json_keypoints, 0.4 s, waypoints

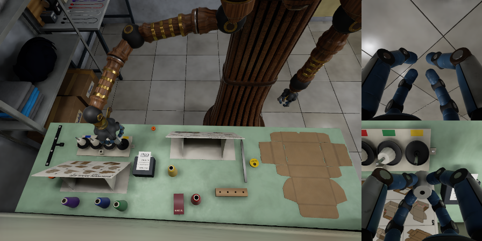R 453 -836 963, -1 1 -100, 70 72 0, 29, tips 0 -24 177, 25 0 177, 0 25 178, -24 0 178. L -178 441 426, 0 0 -100, 0 -100 0, 29, tips 0 24 178, 25 0 179, 0 -25 179, -25 0 179. Base. Camera 850 -383 1975, -46 -7 -89, -6 100 -5
{"right": {"points": [454.0, -837.5, 1083.1, 436.2, -854.0, 963.0, 470.6, -818.8, 963.2], "thumb": [0.0, -23.7, 177.3], "index": [25.2, 0.0, 177.4], "middle": [-0.2, 25.2, 177.7], "ring": [-23.6, 0.2, 177.8]}, "left": {"points": [-177.5, 441.1, 545.8, -177.7, 416.4, 425.8, -177.7, 465.9, 425.8], "thumb": [0.0, 24.4, 178.4], "index": [24.6, -0.1, 178.7], "middle": [0.0, -24.7, 178.8], "ring": [-24.5, -0.1, 178.7]}, "base": [0.0, 0.0, 0.000]}

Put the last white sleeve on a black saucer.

{"right": {"points": [446.7, -852.1, 1084.1, 434.0, -864.2, 964.2, 457.9, -839.6, 964.0], "thumb": [0.0, -2.8, 164.4], "index": [-5.9, -1.6, 158.3], "middle": [1.4, -7.7, 156.7], "ring": [9.3, 1.9, 156.8]}, "left": {"points": [-177.3, 441.3, 545.5, -177.4, 416.2, 425.5, -177.4, 466.3, 425.5], "thumb": [0.0, 25.3, 178.3], "index": [24.6, 0.0, 178.7], "ring": [-24.6, -0.1, 178.7]}, "base": [-0.1, -0.2, 0.000]}
